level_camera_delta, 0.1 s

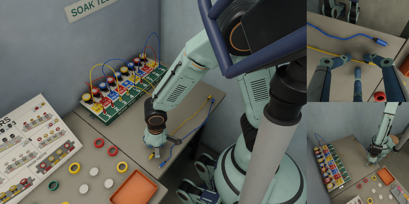R -7 766 401, 0 100 0, -82 0 -57, 35, tips 0 -26 147, 21 12 146, -23 13 146. Base. Camera 781, -2 76 65, 100 3 0

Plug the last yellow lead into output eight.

R491493504500500500501t500500500i500501500m500500500 B500500500
